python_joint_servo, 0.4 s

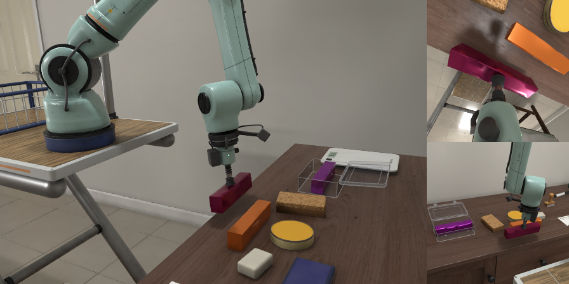R joints -31 43 -14 126 53 8 107, 645 22 70, 12 0 -99, 67 -74 8, 0. Camera 995 -682 395, -47 84 -27, 88 48 -3
arm.servo_j([-0.547, 0.745, -0.241, 2.206, 0.922, 0.146, 1.866])
arm.gripper.move(0.000)

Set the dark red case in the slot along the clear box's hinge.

arm.servo_j([-0.815, 0.649, -0.417, 2.173, 0.921, 0.103, 2.004])
